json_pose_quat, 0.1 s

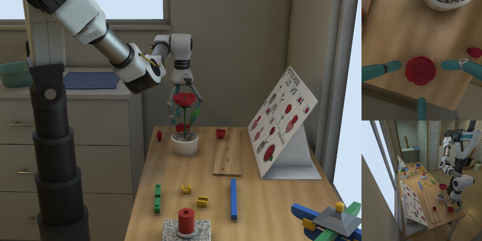R 508 201 68, 0 0 -100, -82 57 0, 74, tips 0 -44 199, 37 21 199, -38 22 199. Base. Camera -98 -1296 699, 35 86 -37, 93 -37 -1
{"arm": {"position": [0.508, 0.201, 0.068], "rotation": [0.003, 0.466, -0.885, 0.001], "gripper": 0.074, "thumb": [0.000, -0.044, 0.199], "index": [0.037, 0.021, 0.199], "middle": [-0.038, 0.022, 0.199]}, "base": [0.000, 0.000, 0.000]}

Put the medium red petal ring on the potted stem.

{"arm": {"position": [0.510, 0.201, 0.065], "rotation": [-0.002, 0.464, -0.886, -0.001], "index": [0.036, 0.021, 0.199], "middle": [-0.038, 0.021, 0.199]}}
